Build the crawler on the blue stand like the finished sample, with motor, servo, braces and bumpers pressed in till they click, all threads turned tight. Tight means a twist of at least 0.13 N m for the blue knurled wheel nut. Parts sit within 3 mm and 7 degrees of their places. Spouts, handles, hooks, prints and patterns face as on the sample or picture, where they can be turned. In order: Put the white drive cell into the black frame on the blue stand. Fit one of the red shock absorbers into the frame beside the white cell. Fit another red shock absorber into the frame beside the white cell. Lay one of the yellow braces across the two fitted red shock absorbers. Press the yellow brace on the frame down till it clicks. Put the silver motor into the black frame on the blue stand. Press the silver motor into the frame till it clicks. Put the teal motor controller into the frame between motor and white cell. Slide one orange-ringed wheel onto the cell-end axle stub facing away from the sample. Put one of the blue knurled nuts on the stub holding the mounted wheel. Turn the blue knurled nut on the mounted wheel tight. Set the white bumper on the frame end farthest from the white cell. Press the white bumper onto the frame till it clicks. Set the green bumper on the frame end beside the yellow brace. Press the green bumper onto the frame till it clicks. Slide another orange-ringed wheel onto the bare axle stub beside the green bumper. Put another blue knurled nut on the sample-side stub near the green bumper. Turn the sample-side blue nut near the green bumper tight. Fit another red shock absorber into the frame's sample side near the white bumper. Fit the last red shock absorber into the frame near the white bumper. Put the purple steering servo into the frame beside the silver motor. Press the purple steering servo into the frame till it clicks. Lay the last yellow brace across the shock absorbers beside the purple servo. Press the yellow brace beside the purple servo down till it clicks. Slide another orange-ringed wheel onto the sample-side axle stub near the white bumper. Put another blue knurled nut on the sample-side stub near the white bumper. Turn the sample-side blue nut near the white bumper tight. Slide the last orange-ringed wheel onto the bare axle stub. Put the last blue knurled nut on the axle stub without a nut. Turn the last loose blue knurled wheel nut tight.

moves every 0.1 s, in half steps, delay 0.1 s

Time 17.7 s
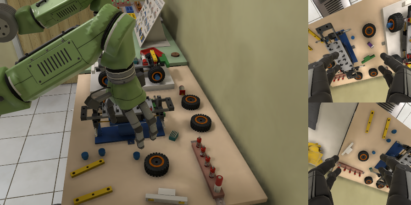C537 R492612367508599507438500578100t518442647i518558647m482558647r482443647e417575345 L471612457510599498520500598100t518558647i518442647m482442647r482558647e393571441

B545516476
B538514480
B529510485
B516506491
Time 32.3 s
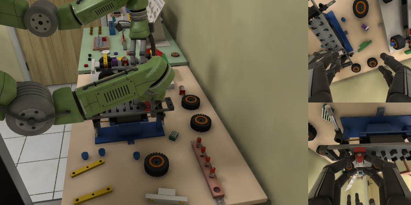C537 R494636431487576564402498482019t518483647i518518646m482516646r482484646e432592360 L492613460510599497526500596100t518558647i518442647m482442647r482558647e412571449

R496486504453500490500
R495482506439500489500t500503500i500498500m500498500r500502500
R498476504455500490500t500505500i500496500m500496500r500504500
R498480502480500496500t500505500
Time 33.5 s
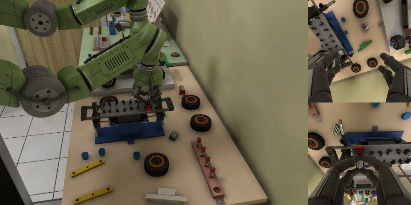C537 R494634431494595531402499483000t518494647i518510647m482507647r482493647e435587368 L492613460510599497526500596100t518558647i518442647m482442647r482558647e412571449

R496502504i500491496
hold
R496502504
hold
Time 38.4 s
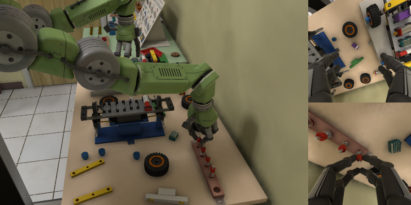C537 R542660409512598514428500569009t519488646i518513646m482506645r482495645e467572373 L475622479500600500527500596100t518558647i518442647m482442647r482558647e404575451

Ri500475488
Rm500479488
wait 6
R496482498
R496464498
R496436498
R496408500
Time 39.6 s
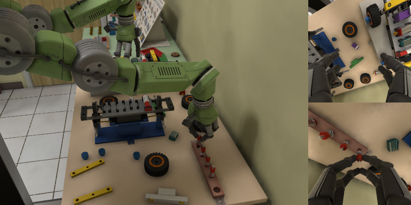C537 R542656409513598513428500569009t519488646i518513646m482506645r482495645e464574372 L475622479500600500527500596100t518558647i518442647m482442647r482558647e404575451

R492380503
R483364513500498502500
R469366529500494502500e489476513
R454380548498494502500e486478523
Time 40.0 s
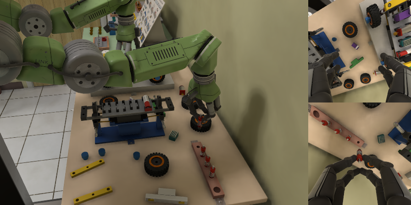C537 R540630411513598514427500568009t519488646i518513646m482506645r482495645e460571372 L475622479500600500527500596100t518558647i518442647m482442647r482558647e404575451

R434410568498494502500
R418440585500494502500
R405476596500492502500
R403502602500492502500
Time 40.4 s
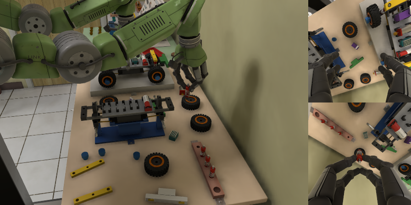C537 R526613427513598514424500565009t519488646i518513646m482506645r482495645e453570379 L475622479500600500527500596100t518558647i518442647m482442647r482558647e404574451

R409532594500494502500
R425554578500496502500
R447570552
R469572529502498500500
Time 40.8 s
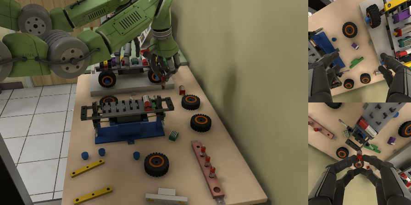C537 R508622446511599513421500562009t519488646i518513646m482506645r482495645e445574385 L475622479500600500527500596100t518558647i518442647m482442647r482558647e404574451

R485556511
R494534501
R498516498
hold
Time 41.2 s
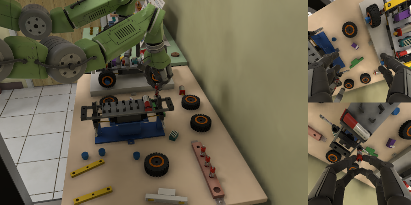C537 R506632448511598514421500561009t519488646i518513646m482506645r482495645e444576385 L475622479500600500527500596100t518558647i518442647m482442647r482558647e404574451

R498500498
hold
hold
hold
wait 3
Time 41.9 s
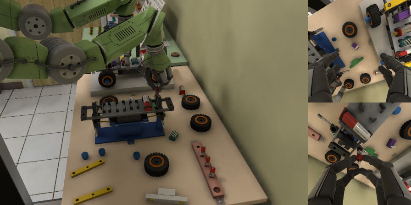C537 R506633448511598514421500561009t519488646i518513646m482506645r482495645e444577385 L475622479500600500527500596100t518558647i518442647m482442647r482558647e404574451

R498500496
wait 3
R498500498
R498504498502500500500
R498506496
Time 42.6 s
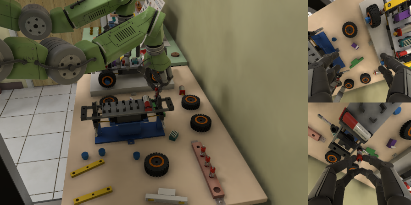C537 R506633448511598514421500561009t519488646i518513646m482506645r482495645e444577385 L475622479500600500527500596100t518558647i518442647m482442647r482558647e404574451

R498506496
R498508498
R498510498
R498506498
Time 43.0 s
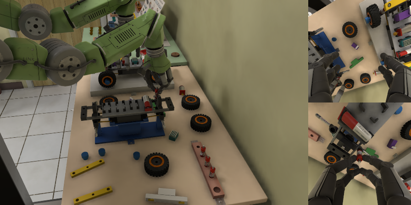C537 R506635448511598515421499561009t519488646i518513646m482506645r482495645e444578385 L475622479500600500527500596100t518558647i518442647m482442647r482558647e404574451

R498502498
hold
hold
hold
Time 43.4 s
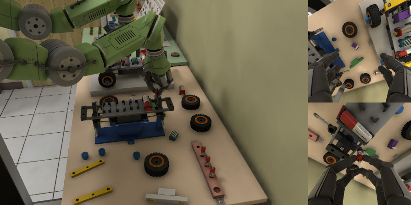C537 R506636448511598515421499561009t519488646i518513646m482506645r482495645e444578385 L475622479500600500527500596100t518558647i518442647m482442647r482558647e404574451

R498500498
R498502498t500513494i500481491m500484491r500516491
Rt500504499i500493498m500494498r500506498
R498500498t500499500i500501500m500501500r500499500
R498500498t500499500i500501500m500501500r500499500
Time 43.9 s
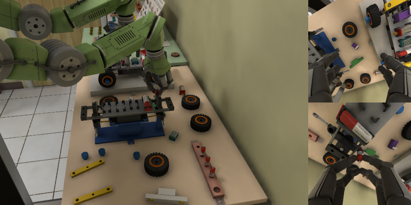C537 R506637448511598515421499561011t519487647i518513647m482506646r482495646e444578385 L475622479500600500527500596100t518558647i518442647m482442647r482558647e404574451

Rt500498500i500502500m500502500r500498500
Rt500498500i500502500m500502500r500498500
Rt500495500i500504500m500506500r500494500
Rm500508500r500491500
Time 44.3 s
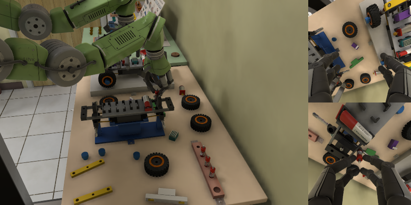C537 R506637448511598515421499561016t519484647i518516647m482509646r482492646e444578385 L475622479500600500527500596100t518558647i518442647m482442647r482558647e404574451

Rt500499500i500501500m500508501
Rr500494501
R498492496
R498480496t500499500i500501500m500502500r500497501
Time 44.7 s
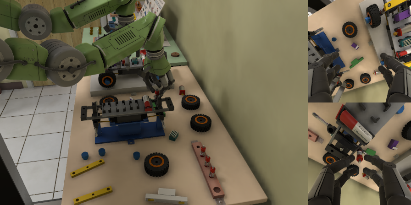C537 R506637448511598515421499561020t519482647i518518647m482517647r482484646e444578385 L475622479500600500527500596100t518558647i518442647m482442647r482558647e404574451

R503464486t500499500m500502500r500498500
R508450475502502500500
R523446448500510500500
R539450421498520502500
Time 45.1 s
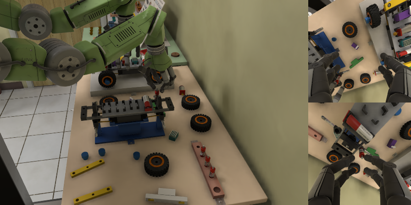C537 R507629445511598515422499563021t519481647i518519647m482518647r482482647e444576382 L475622479500600500527500596100t518558647i518442647m482442647r482558647e404574451

R549462404498534504500
R553476400497546506500
R555488400497552506500
R553494400498554504500
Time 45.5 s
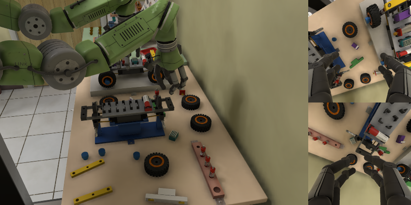C537 R518622425512599511442498581022t519481647i518519647m482519647r482482647e448574375 L475622479500600500527500596100t518558647i518442647m482442647r482558647e404574451

R551496400496556502500e523498472
R551498402496556502500e524496474
R553502402496556500500e526492474
R555506402498556498500e526490474
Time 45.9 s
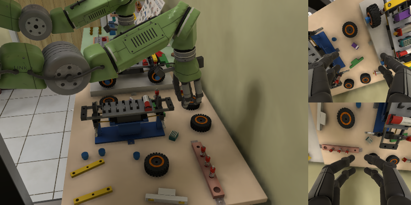C537 R531622401513599503484499599022t519481647i518519647m482519647r482482647e453573369 L475622479500600500527500596100t518558647i518442647m482442647r482558647e404575451

R553514404498556498500e528496474 Le502498500
R550526406498556498500
R546546416498552496500
R541564423499546494500
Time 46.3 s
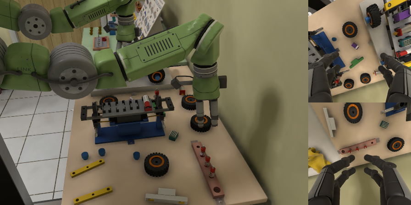C537 R541626383514599497521500598022t519481647i518519647m482519647r482482647e459572363 L475622479500600500527500596100t518558647i518442647m482442647r482558647e404574451

R531576443498536496500
R521582464498524496500
R510570483498512496500
R501548494
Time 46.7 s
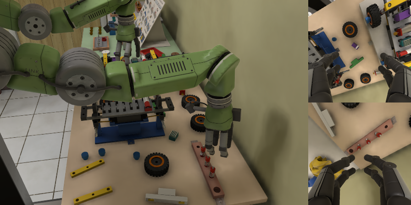C537 R548644372514599492544501590022t519481647i518519647m482519647r482482647e463574360 L475622479500600500527500596100t518558647i518442647m482442647r482558647e404574451

R498524500
R498510500
hold
hold
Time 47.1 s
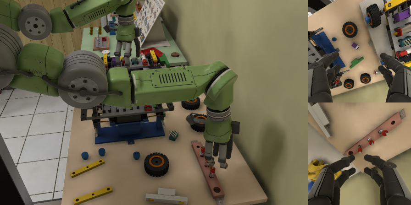C537 R548648372515599492544500590022t519481647i518519647m482519647r482482647e464575360 L475622479500600500527500596100t518558647i518442647m482442647r482558647e404574451

hold
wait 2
R496498502
hold
hold
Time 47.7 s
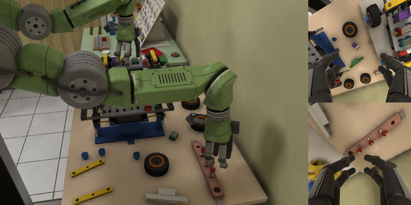C537 R548648372515599492543500590022t519481647i518519647m482519647r482482647e463575361 L475622479500600500527500596100t518558647i518442647m482442647r482558647e404574451

hold
R498504500
R498512500
R498526500
R500536500
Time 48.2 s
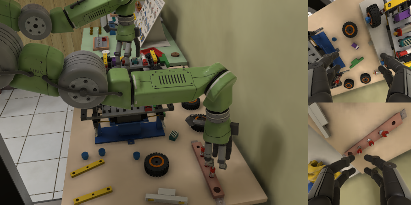C537 R548651373515599492543500590022t519481647i518519647m482519647r482482647e464575361 L475622479500600500527500596100t518558647i518442647m482442647r482558647e404574451

R500540498
R500538498
R500528498
R498518500t500503500i500497500m500497500r500503500
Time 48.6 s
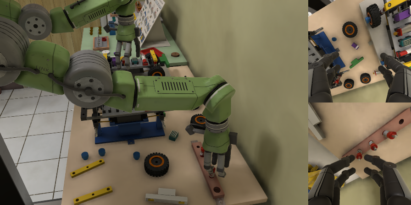C537 R549659372515599492543500590022t519481647i518519647m482519647r482482647e467575361 L475622479500600500527500596100t518558647i518442647m482442647r482558647e404574451

R498508500t500505500i500494500m500495500r500505500
Rt500505500m500495500r500505500
Rt500505500i500494500m500495500r500505500
Rt500501500i500499500m500494500r500505500
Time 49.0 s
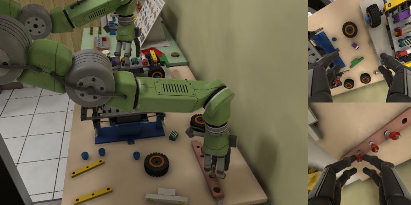C537 R549660373515599492543500590013t519486647i518515647m482514647r482486647e467575361 L475622479500600500527500596100t518558647i518442647m482442647r482558647e404574451

Rr500505500
Ri500499499m500494500r500505500
Rm500494500r500505500
Rm500495500r500505500
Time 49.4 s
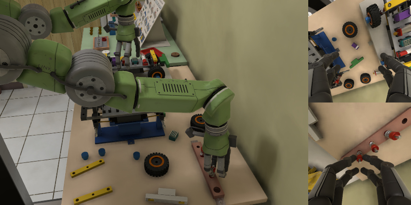C537 R549660373515599492543500590013t519485647i518515647m482508647r482492647e467575361 L475622479500600500527500596100t518558647i518442647m482442647r482558647e404574451

Rt500507497i500490496m500492496r500508496
Rt500514494i500481492m500484491r500516491
Rt500519491i500474487m500477486r500523486
hold
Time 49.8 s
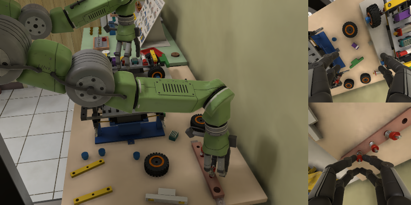C537 R549660373515599492543500590009t519488646i518513646m482505646r482495645e467575361 L475622479500600500527500596100t518558647i518442647m482442647r482558647e404574451

Rt500517492
Rr500521488
Rt500514494i500478490m500482490r500518490
Rt500508497i500487495m500490495r500510495
R498488498i500488496m500492496r500508496
R496474500t500508497
R489460507r500509496
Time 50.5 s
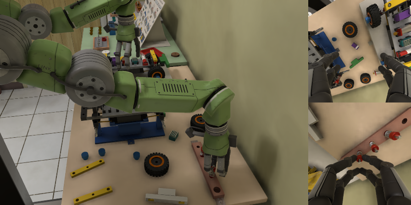C537 R549659372515599492543500590010t519487647i518513647m482506646r482494646e466575361 L475622479500600500527500596100t518558647i518442647m482442647r482558647e404574451

R480450522500502500500
R457442550500506500500t500509496i500486494m500490495r500510495
R435438577500512500500t500511495i500484493m500487493r500513494
R422440591500518502500t500513494i500482492m500485492r500515492
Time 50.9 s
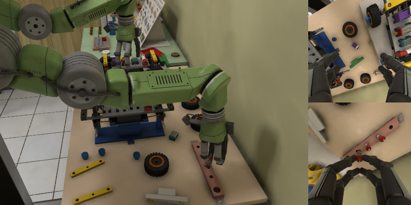C537 R543648380516598492546500589010t519487647i518513647m482505646r482494646e457578364 L475622479500600500527500596100t518558647i518442647m482442647r482558647e404574451

R419444599502522502500t500514494i500479491m500483491r500517491
R417450601502524502500t500516493i500477489m500481489r500519489
R417454601500526502500t500517492i500475487m500479488r500521488
R419460599500524502500e474488542 Le502498500
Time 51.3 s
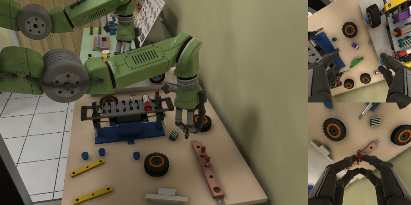C537 R526637401514598490560499580009t519488646i518513647m482505645r482495645e448576372 L475622479500600500527500596100t518558647i518442647m482442647r482558647e404574451

R422468593500518502500
R440484571502512502500
R460498545
R480506522t500515493i500479490m500482490r500518490
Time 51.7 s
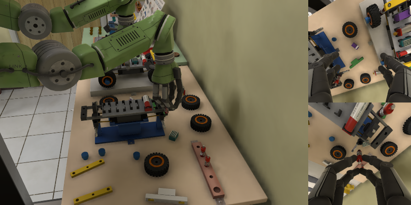C537 R512631418513598488569500573009t519488646i518512646m482505645r482495645e443575378 L475622479500600500527500596100t518558647i518442647m482442647r482558647e404574451

R491508509500500502500t500510496i500486494m500489495r500511495
Rt500508497i500489496m500492496r500508497
hold
R498500498m500491496r500509496
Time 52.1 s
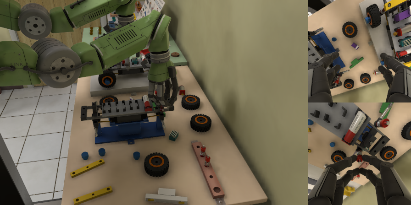C537 R510633420512599488569500572010t519487647i518513647m482506646r482494646e443575378 L475622479500600500527500596100t518558647i518442647m482442647r482558647e404574451

hold
hold
hold
R498498498
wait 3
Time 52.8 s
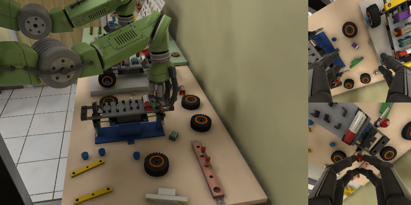C537 R510633420512599488569500572010t519487647i518513647m482506646r482494646e443575378 L475622479500600500527500596100t518558647i518442647m482442647r482558647e404574451

hold
R498498496
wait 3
R496500498500500498500
R496502498
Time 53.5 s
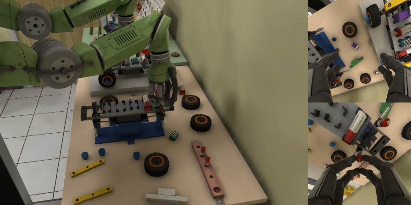C537 R510633420512599488569500572010t519487647i518513647m482506646r482494646e443575378 L475622479500600500527500596100t518558647i518442647m482442647r482558647e404574451

R496504498500500496500
R496506498501500494500
R496506498
R498504498
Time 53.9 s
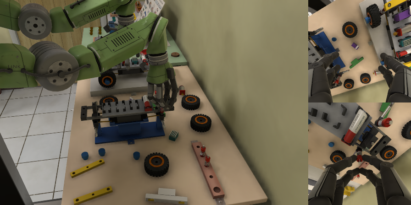C537 R510634420515598488569498572010t519487647i518513647m482506646r482494646e441576377 L475622479500600500527500596100t518558647i518442647m482442647r482558647e404574451

R498506498
R498508498
R498506498
hold
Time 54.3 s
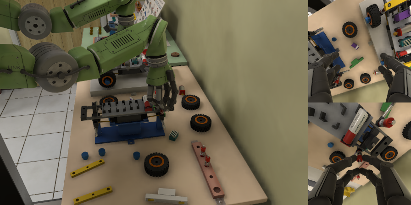C537 R510636420515598488569498572010t519487647i518513647m482506646r482494646e441577377 L475622479500600500527500596100t518558647i518442647m482442647r482558647e404574451

R498500498
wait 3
R498500498
R498502498t500506498i500491497m500493497r500507497
R498502498t500502499i500497499m500498499r500502499
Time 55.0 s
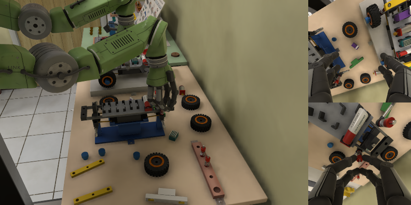C537 R510636420515598488569498572010t519487647i518513647m482506646r482494646e441577377 L475622479500600500527500596100t518558647i518442647m482442647r482558647e404574451

R498502498t500499500i500501500m500501500r500499500
Rt500499500i500501500m500501500r500499500
Rt500498500i500502500m500502500r500498500
Rt500498500i500502500m500502500r500498500
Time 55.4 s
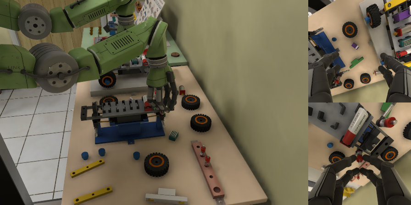C537 R510637420515598488569498572014t519485647i518515647m482508646r482492646e441577377 L475622479500600500527500596100t518558647i518442647m482442647r482558647e404574451

Rt500495500i500505500m500507500r500493500
Rt500497500i500503500m500509501r500491501
Rt500499500i500501500
hold
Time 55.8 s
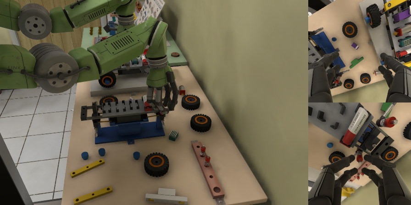C537 R510637420515598488569498572021t519482647i518518647m482515647r482485646e441577377 L475622479500600500527500596100t518558647i518442647m482442647r482558647e404574451

R498490498
R496480498m500502500
R491462491t500498500i500502500m500503500r500497500
R481446482500498500500
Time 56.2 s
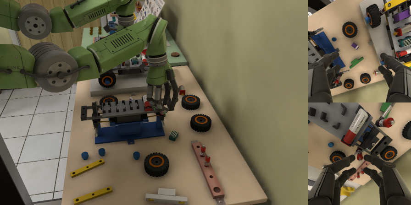C537 R509633419515598488569498573020t519482647i518518647m482518647r482483647e440576377 L475622479500600500527500596100t518558647i518442647m482442647r482558647e404574451

R461440460500492502500
R440446434499484506500
R425460415499472508500
R420474407497462510500e430518434 Le502498500
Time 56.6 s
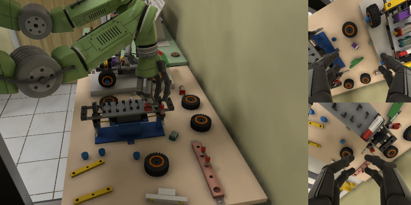C537 R498622408514599491560499580023t519480647i518520647m482519647r482480647e430577367 L475622479500600500527500596100t518558647i518442647m482442647r482558647e404574451

R418486404497456512500e428520433
R420494405497452512500
R422502407497450512500
R420506407497450512500
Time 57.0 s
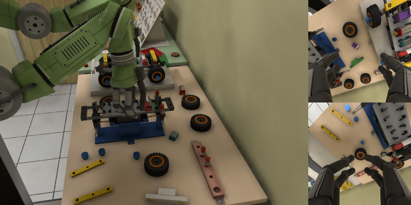C537 R481620388510599494529503596023t519480647i518520647m482519647r482480647e413581352 L475622479500600500527500596100t518558647i518442647m482442647r482558647e405574451

R420514409499452512500
R422526411499452510500
R427546415499450510500
R434566424501450510500
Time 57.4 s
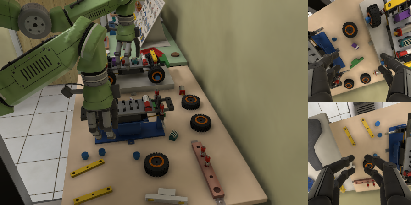C537 R465625370505600497493503600023t519480647i518520647m482519647r482480647e394584343 L475622479500600500527500596100t518558647i518442647m482442647r482558647e405574451

R447588439501454508500
R460606452501458506500
R475610470502466504500
R485602485500478502500e484514503 Le502510500
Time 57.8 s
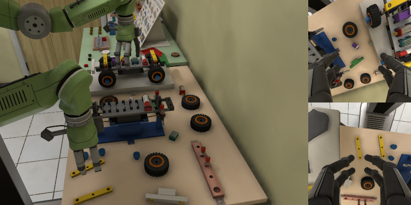C537 R456646360500600500464500593023t519480647i518520647m482519647r482480647e382591343 L475622479500600500527500596100t518558647i518442647m482442647r482558647e405574451

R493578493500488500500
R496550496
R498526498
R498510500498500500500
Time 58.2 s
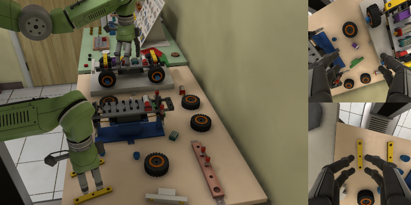C537 R456658359500600500459500591023t519480647i518520647m482519647r482480647e380592343 L475622479500600500527500596100t518558647i518442647m482442647r482558647e405575451

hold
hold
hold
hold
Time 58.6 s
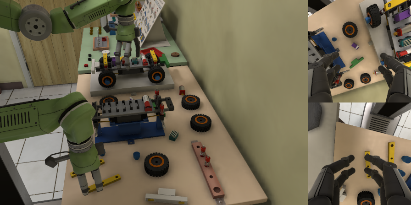C537 R456659359500600499459500591023t519480647i518520647m482519647r482480647e381592343 L475622479500600500527500596100t518558647i518442647m482442647r482558647e405575451

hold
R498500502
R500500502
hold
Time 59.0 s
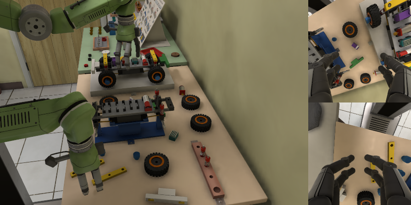C537 R456659359500600499459500591023t519480647i518520647m482519647r482480647e381592342 L475622479500600500527500596100t518558647i518442647m482442647r482558647e405575451

hold
R505494512
R513488531500498500500
R529482559502492500500
